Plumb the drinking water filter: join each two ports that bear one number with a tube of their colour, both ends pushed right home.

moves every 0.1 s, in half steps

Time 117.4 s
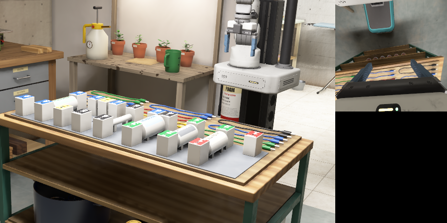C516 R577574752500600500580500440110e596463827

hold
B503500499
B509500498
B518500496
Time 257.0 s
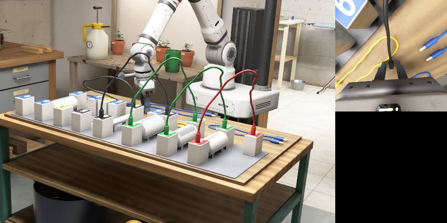C516 R486631714511599504464500593028e522501756

R501508502500500500500
hold
R500500500
R502498499500500500472
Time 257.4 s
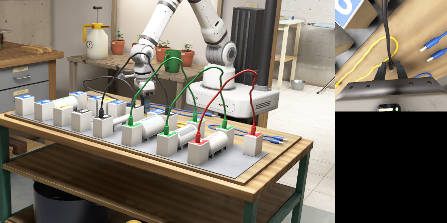C516 R486632714511599504464500593028e522502755

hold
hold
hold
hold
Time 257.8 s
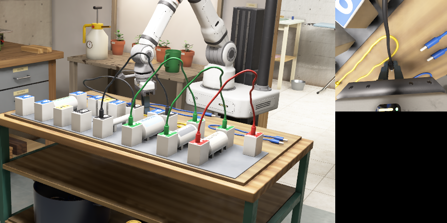C516 R486632714511599504464500593013e522502755

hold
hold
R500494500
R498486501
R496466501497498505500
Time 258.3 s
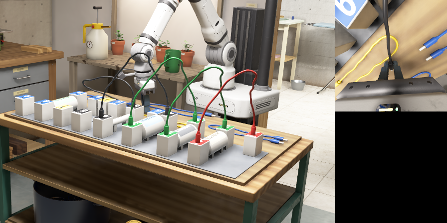C516 R486630714511599504464500593013e522501756

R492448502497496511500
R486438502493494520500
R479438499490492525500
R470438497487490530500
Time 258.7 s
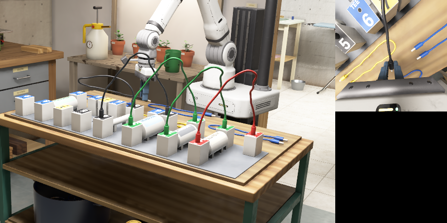C516 R482617714495600498459500591014e530494763

R462436496484490533500
R455438495484490533500
R450440492484492533500
R445440486484492533500
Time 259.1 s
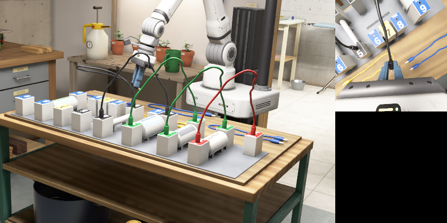C516 R472604713472595484453500588013e538488772

R441442480481490532500
R437446473481488532500
R433450466481488532500
R430456454481486530500
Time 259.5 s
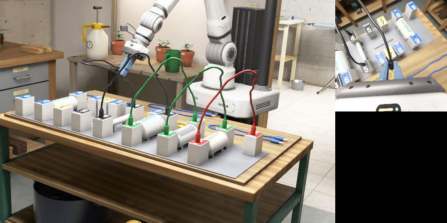C516 R459593706454583469445501583013e540487775

R429462442482484527500
R429472434482480525500
R433480425482476525500
R437490419481474524500
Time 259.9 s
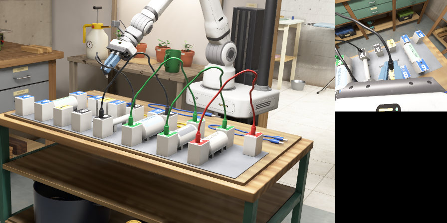C516 R445587691446568451433500574013e533490770

R444500413482472519500
R452510411481470515500
R458518410483468513500
R464526410484468510500
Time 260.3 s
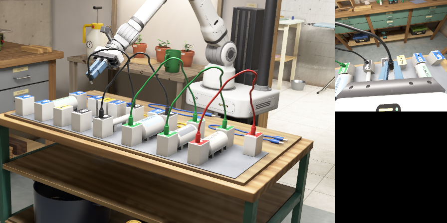C516 R435590672453556432418500557013e521499761

R473534412484466510500
R479542419486466508500
R485548427487468505500
R492552446490474503500
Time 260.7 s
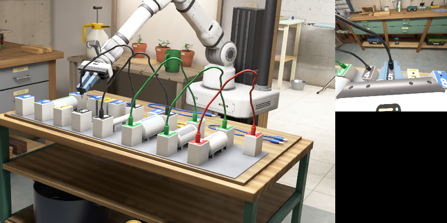C516 R431600655468546417407500536013e508513752

R496550468494482502500
R498534486496490501500
R499518496
hold
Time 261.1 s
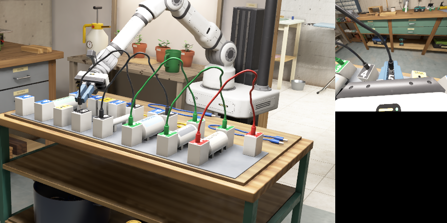C516 R431606652474544414405501530013e503521748

R500500500
hold
hold
hold
hold
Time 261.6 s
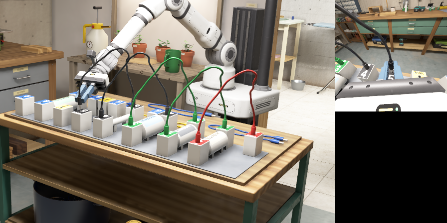C516 R431606652473544414405501530013e503521748

R502502499492498500500
R504504499486498502500
R501506502483500505500
R499504502483502507500
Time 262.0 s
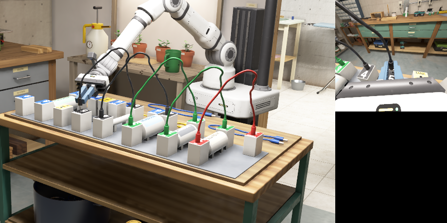C516 R431607652473537411404502529013e501523748

R497504503489502505500
R498506501
R500508500
R502512499
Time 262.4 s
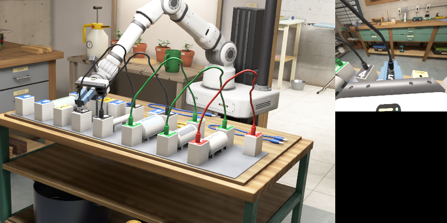C516 R431608652472532409405501530013e500525747

R502518499
R502522501
R500528500504500499500
R500540500508500498500
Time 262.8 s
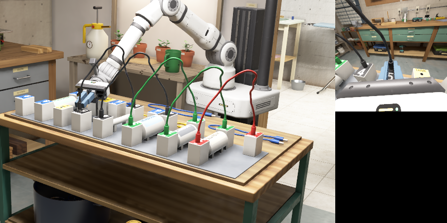C516 R431611652472531409405501530013e499527746

R500544500511500495500
R501554502513500495500
R501556502513500495500
R501548502
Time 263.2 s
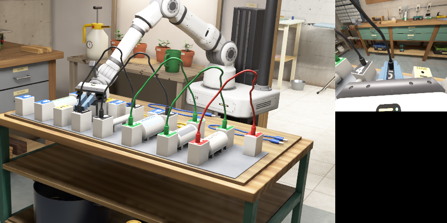C516 R431613652472532409404500529013e498529746

R501520502507502496500
R501500502501502498500
R501494502499500498500
hold
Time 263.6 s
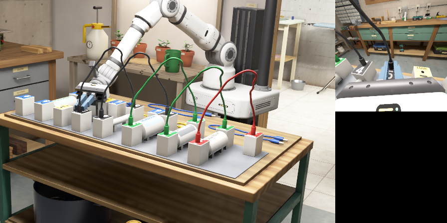C516 R431613652472532409405501530013e499528746

hold
hold
hold
R500494500500500500515
hold
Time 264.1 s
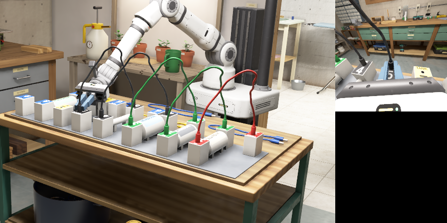C516 R431612652472532409405501530019e499528746

hold
R502502501
R502502501
R504498507
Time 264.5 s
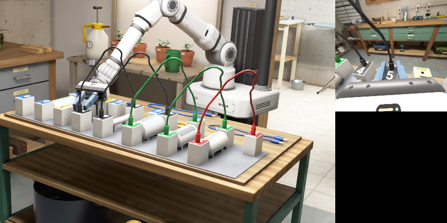C516 R431612652472532409405501530028e499527746

R505494517
R510488537501504498500
R516482554503508495500
R518480561503514489500
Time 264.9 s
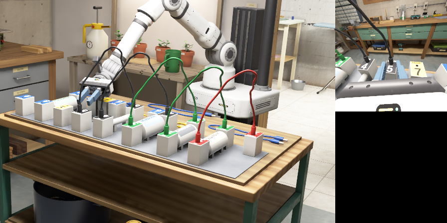C516 R433609661469534411406503534028e501521750

R518482561506522482500
R520484559508526477500
R523484556508528477500
R523484558508530477500
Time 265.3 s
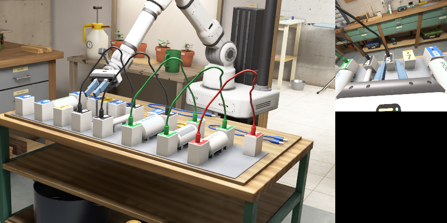C516 R437606672460542419414514549028e508510756

R525484557508530475500
R532484558506530476500
R536484557506530476500
R543484553504530476500
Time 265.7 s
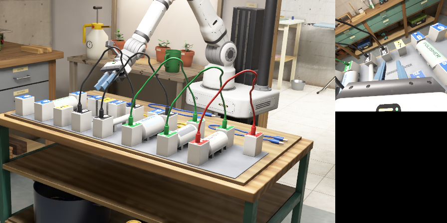C516 R443603685452554431431525568028e519500763

R548484549504528474500
R555488545504528474500
R562488540503528472500
R572492531503526470500
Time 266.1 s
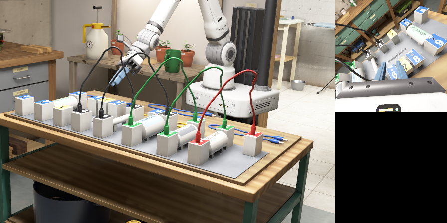C516 R457599695450567444455536582028e530491769

R576494523503524470500
R582500512504522468500
R585504500504520468500
R584508490502520467500
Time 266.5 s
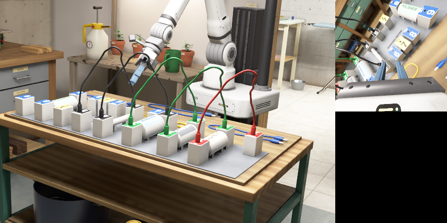C516 R474599698459578453478541589028e541487773

R584510482503520466500
R582514474503518466500
R581516468503516466500
R576518468505516464500
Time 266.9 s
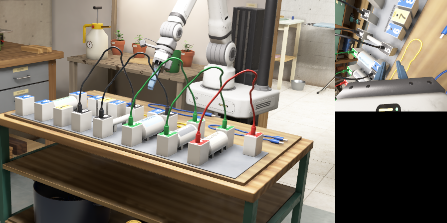C516 R491602693474588461501541591028e545486772

R571520465505516464500
R567522464505516465500
R565524462507514465500
R560526461507514465500
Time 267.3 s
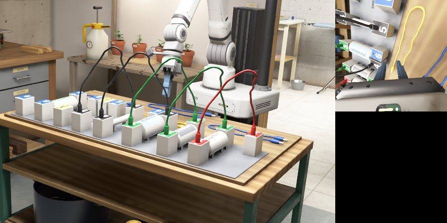C516 R504607686490594467519535592028e545489765

R556528462507516465500
R552530463509516464500
R549532466510516466500
R540538471510516468500
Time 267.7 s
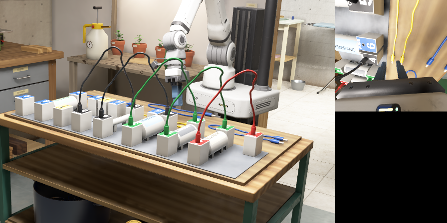C516 R516614678513596474540519590028e541494755

R533540475510516468500
R524542481508514475500
R515538488506510482500
R507526494504506491500
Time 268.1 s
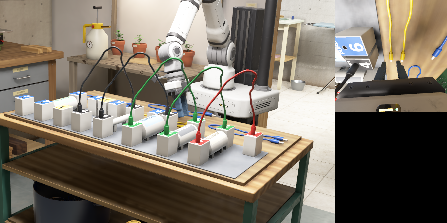C516 R521623674526594478550506586028e537501746

R502514499
R500506500
hold
R500500500
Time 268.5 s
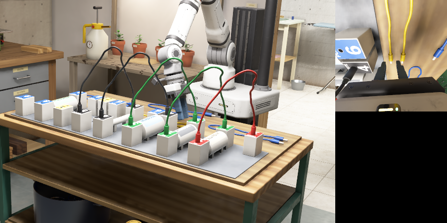C516 R521624674527594479550505586028e536502744

R501498502499500498500
hold
R500500500500500500500
R500502500
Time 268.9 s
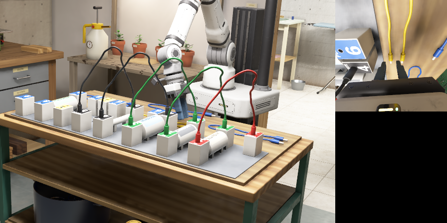C516 R521624674527594478550505586028e536502745

R500508500500502500500
R500518500500504500500
R499532498500506500500
R499540496500506500500
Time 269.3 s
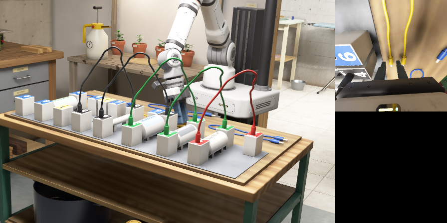C516 R521628674527594478553505585028e535504743

R499532498
R498518501500502500500
hold
hold
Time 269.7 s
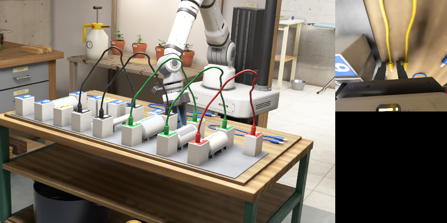C516 R521632674526594477554505584028e534506740

R500500500498500501472
hold
R500500500500500500500
hold
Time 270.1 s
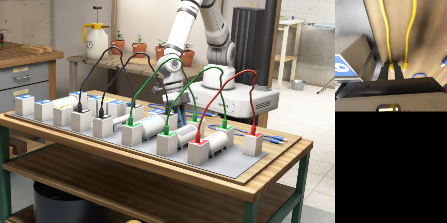C516 R521632674526594477554506584014e534506740

hold
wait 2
R500496500
R502490501
R501474504501498502500
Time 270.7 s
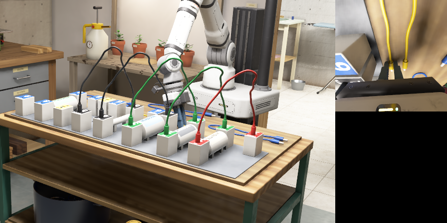C516 R521632674526594477554505584013e534506741

R503456510503494505500
R501444520505488513500
R498442532510484522500
R495446545513482527500
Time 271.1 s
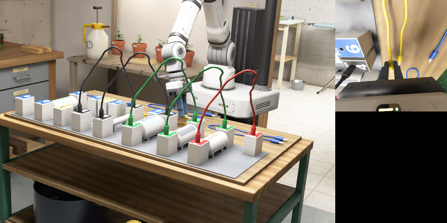C516 R521621678519597482547507588013e539499748

R491452554516482529500
R487458559518482528500
R481464561518484530500
R477468562517486533500
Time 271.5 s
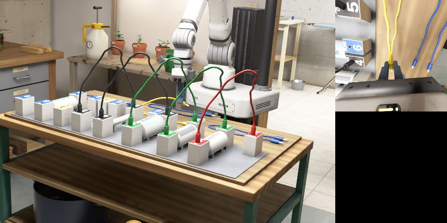C516 R518613688502600493535506593013e546492757

R473468561517486533500
R464470561517488533500
R457472557515490533500
R449474551514490536500
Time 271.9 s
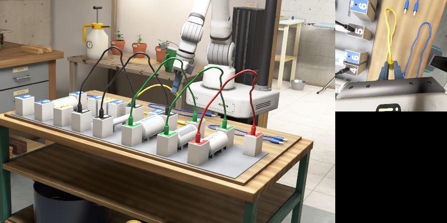C516 R510606702475597504524502597013e551487765

R442476546514490536500
R435478538512492536500
R429480529512492536500
R423484520510492537500
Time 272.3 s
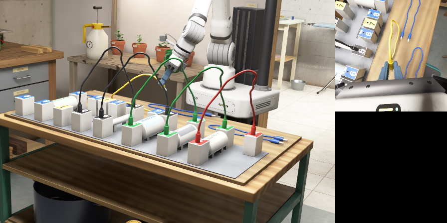C516 R497601710451587510518499598013e552486768

R418486511510490539500
R418488501508488537500
R417490493506488538500
R415492485505486536500
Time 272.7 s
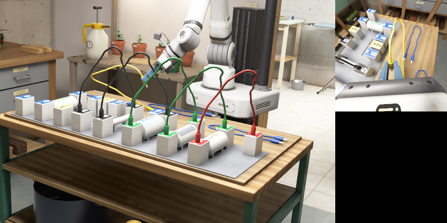C516 R480598711429570509510498599013e548489763

R413494477503484536500
R413498469501480535500
R414502463498478533500
R417508458496476530500
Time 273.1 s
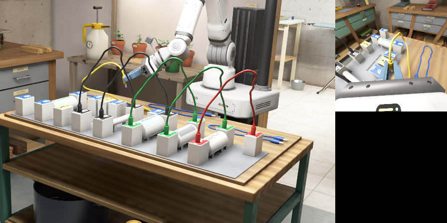C516 R462598705414550498497498600013e540494755

R422516456494474526500
R438526460495476522500
R457536470496482516500
R476534481498488507500
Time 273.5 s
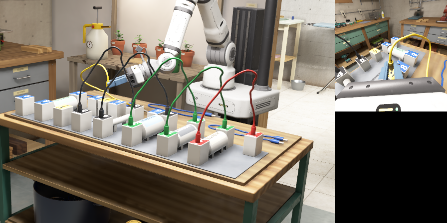C516 R449603696408536482481500598013e530502748

R490520492499494502500
R496508499
hold
R500502500
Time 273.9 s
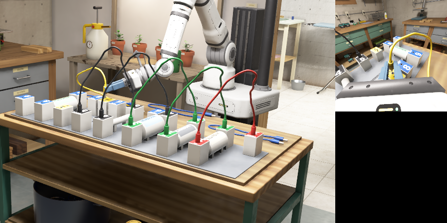C516 R447606695409535479478500598013e528505746

hold
hold
hold
hold
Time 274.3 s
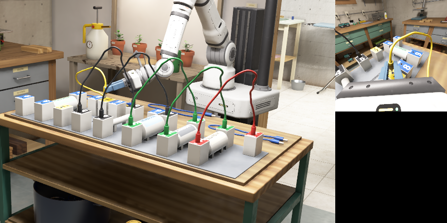C516 R447606695409535480478500598013e528505746

hold
hold
hold
R501502502502500499500
